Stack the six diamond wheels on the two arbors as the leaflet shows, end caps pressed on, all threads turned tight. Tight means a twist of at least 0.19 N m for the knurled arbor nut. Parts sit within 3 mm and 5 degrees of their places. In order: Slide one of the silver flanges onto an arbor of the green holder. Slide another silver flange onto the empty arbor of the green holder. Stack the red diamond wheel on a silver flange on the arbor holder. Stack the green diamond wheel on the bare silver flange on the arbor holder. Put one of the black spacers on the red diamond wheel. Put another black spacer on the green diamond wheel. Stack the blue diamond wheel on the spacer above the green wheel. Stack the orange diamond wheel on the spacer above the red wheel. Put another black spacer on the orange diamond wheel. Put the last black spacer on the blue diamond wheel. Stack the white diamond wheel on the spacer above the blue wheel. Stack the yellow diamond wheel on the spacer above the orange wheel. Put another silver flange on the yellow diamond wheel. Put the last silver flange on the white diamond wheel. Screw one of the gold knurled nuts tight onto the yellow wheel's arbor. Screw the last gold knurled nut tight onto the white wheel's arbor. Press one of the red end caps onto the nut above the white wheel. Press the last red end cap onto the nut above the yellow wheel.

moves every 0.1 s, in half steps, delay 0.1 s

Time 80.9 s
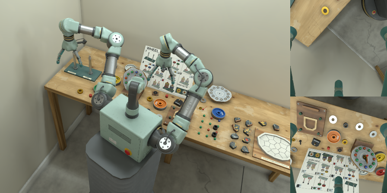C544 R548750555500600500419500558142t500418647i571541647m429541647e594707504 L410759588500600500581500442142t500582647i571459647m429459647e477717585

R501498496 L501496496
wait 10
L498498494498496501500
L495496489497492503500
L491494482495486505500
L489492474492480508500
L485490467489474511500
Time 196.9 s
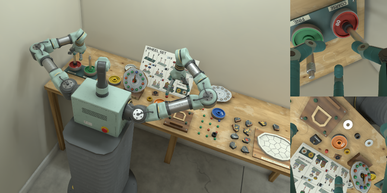C544 R573771556500600500402500518142t500418647i571541647m429541647e605734498 L406799656486593534402481511051t500534646i529483647m471483647e357755596

L552428436490550498500
L554436432488550498500e510464500
L556446430488550500500e514462502
L560454428488550500500
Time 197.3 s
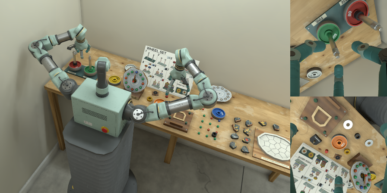C544 R573771556500600500402500518142t500418647i571541647m429541647e605734498 L415787646497595532409484538051t500534646i529483647m471483647e357750595

L562464426488550500500
L566472422490550500500
L566482420490548502500
L568488418490548502500
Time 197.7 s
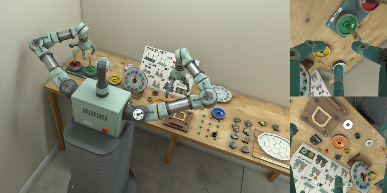C544 R573771556500600500402500518142t500418647i571541647m429541647e605734498 L427780632505597524426488566051t500534646i529483647m471483647e361744597

L570494416488550504500
L572496416488550504500
L572498414490550504500
L572498414490550506500
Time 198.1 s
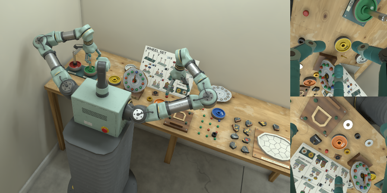C544 R573771556500600500402500518142t500418647i571541647m429541647e605734498 L437780621509598518444490582051t500534646i529483647m471483647e366742600

L572498414492550506500
L572500416492550506500
L570504416492550506500
L568518418492550506500
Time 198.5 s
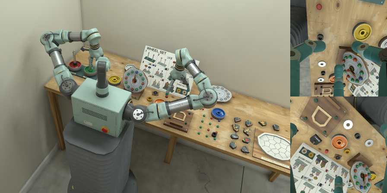C544 R573771556500600500402500518142t500418647i571541647m429541647e605734498 L451780605509599510473493596051t500534646i529483647m471483647e379738607

L564534422492550508500
L558562430492548508500
L548590442494546508500
L536616456496540508500
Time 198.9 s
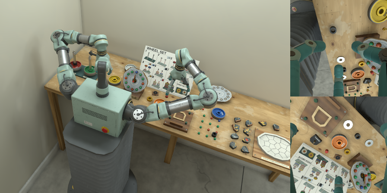C544 R573771556500600500402500518142t500418647i571541647m429541647e605734498 L460785594506600504498496600051t500534646i529483647m471483647e390739612

L522632470496534506500
L512640482498528504500
L504644490498524502500
L498642494498522502500
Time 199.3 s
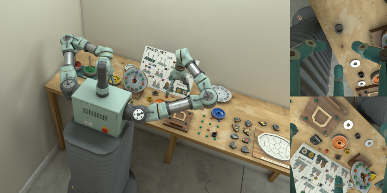C544 R573771556500600500402500518142t500418647i571541647m429541647e605734498 L465805589502600501519499598051t500534646i529483647m471483647e400750617

L496636496498520502500e510582508
L496618498500516504500
L498594498500512502500
L498566498500508502500
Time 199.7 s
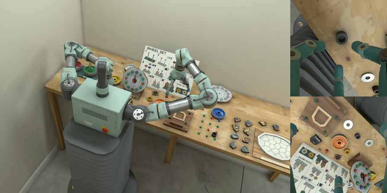C544 R573771556500600500402500518142t500418647i571541647m429541647e605734498 L465828588501600499530500595051t500534646i529483647m471483647e402764619

L498540498
L498520498
hold
hold
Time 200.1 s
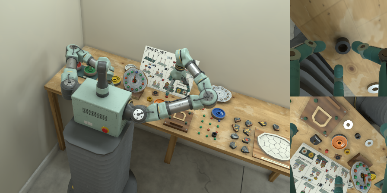C544 R573771556500600500402500518142t500418647i571541647m429541647e605734498 L465837588500600499533501594051t500534646i529483647m471483647e404770620

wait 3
L496498500
hold
hold
L496498500
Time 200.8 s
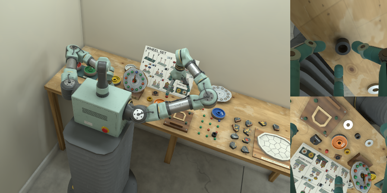C544 R573771556500600500402500518142t500418647i571541647m429541647e605734498 L465837588500600499533501594051t500534646i529483647m471483647e403770620

hold
hold
hold
L494508498502502500500
L490516498
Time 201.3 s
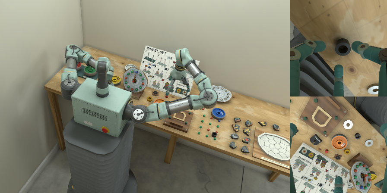C544 R573771556500600500402500518142t500418647i571541647m429541647e605734498 L465837588500600499533501594051t500534646i529483647m471483647e403770620

L490524498
L492526500
L494526500
L496522500
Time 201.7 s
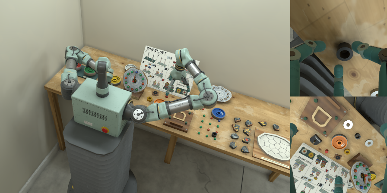C544 R573771556500600500402500518142t500418647i571541647m429541647e605734498 L464841589500600500534500594051t500534646i529483647m471483647e402772619

L498514498
hold
hold
Lt500496500i496502500m505502500
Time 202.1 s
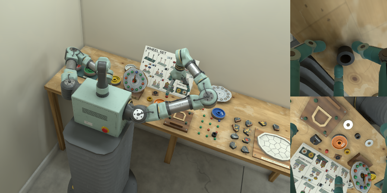C544 R573771556500600500402500518142t500418647i571541647m429541647e605734498 L464844589500600500534500594051t500534646i529483647m471483647e402774619

Lt500488500i490506500m511506500
Li490506500m511506500
Lt500489500i490506500m507504499
Lt500499499i497501499m504503498
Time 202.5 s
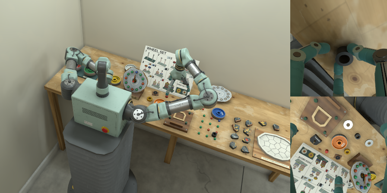C544 R573771556500600500402500518142t500418647i571541647m429541647e605734498 L464844588500600500534500594034t500525647i521488647m478486648e402774619

Lt500497497i496502497m508507495
Lt500496496i495503496m510509494
Lt500491497i493504497m510509496
Li495503498m508508497
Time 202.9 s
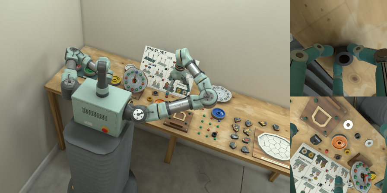C544 R573771556500600500402500518142t500418647i571541647m429541647e605734498 L464844589500600500534500594027t500525646i514492643m481487646e402774619

Lm507509497
Lm507510496
hold
hold
L498484500
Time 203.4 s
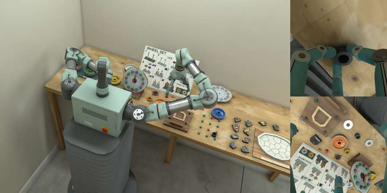C544 R573771556500600500402500518142t500418647i571541647m429541647e605734498 L464844588500600500534500594025t500524646i512493643m481486647e402774619

L498468500500498498500m507512496
L496448504500494498500
L490434510500486500500
L482420526500476500500
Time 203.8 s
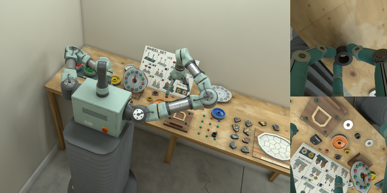C544 R573771556500600500402500518142t500418647i571541647m429541647e605734498 L464839589500600500532500595025t500524646i512493643m480487647e402772619

L474412544500464500500
L468412558500458500500
L464418568500454500500
L460428572500452500500
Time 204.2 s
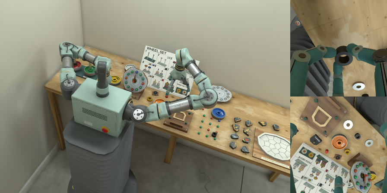C544 R573771556500600500402500518142t500418647i571541647m429541647e605734498 L460825596500600500514500599025t500524646i512493642m480487647e395763618

L458436576500452500500
L458440576500452500500
L458442576500452500500m507512495
L458442576502452500500
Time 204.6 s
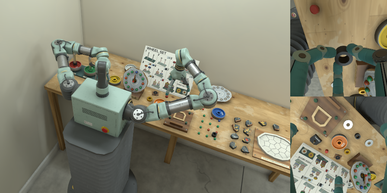C544 R573771556500600500402500518142t500418647i571541647m429541647e605734498 L454815609500600500487500599025t500524646i512493642m480487647e384757614

L458442576502452500500
L458442576500452500500
L460444578500452500500
L460444578500452502500
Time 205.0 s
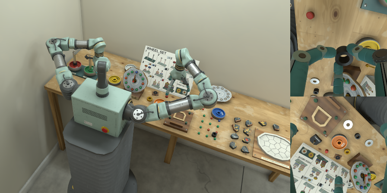C544 R573771556500600500402500518142t500418647i571541647m429541647e605734498 L447806621500600500460500592025t500524647i512493642m479488647e378753610

L460444578500452502500
L458444576502452502500
L458446576502452500500
L458448578502452500500
